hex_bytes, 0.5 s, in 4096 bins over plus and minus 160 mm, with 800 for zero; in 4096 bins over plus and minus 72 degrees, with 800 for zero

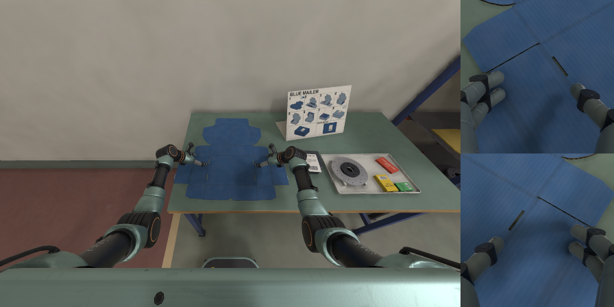R 188 716 513, -40 80 44, 80 7 59, 79, tips 0 -49 145, 12 48 147, -12 47 147. L -179 716 520, 41 80 43, 78 -7 -62, 79, tips 0 49 145, 12 -47 147, -12 -47 147. Base. Head 0 52. Camera 1545, 0 78 62, 100 0 0

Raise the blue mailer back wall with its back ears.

5BC61B69080A8037F95958008008008008008008008008005BEA2669F8018057F259F8008008008008008008007F2801805801801800800
